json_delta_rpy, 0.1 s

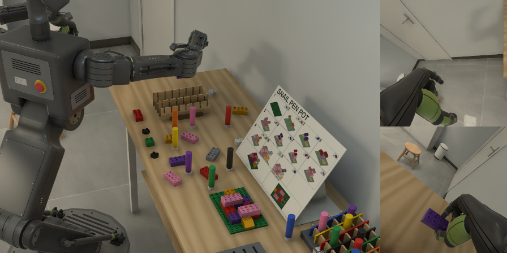R 647 -226 94, 1 0 -100, 68 74 1, 15, tips 15 25 124, 15 67 125, 6 44 66, -9 40 58, -21 40 53. L 500 280 183, -1 0 -100, -100 1 1, 50, tips 15 -3 125, 15 -92 125, 7 -44 74, -10 -41 66, -21 -39 60. Base. Camera -1216 -1147 1143, 76 36 -54, 44 -90 2

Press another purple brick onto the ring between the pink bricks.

{"right": {"position": {"x": 0.3, "y": -0.1, "z": 21.0}, "grip": 0.00, "middle": {"middle_x": 0.0, "middle_y": 0.0, "middle_z": -1.4}}}
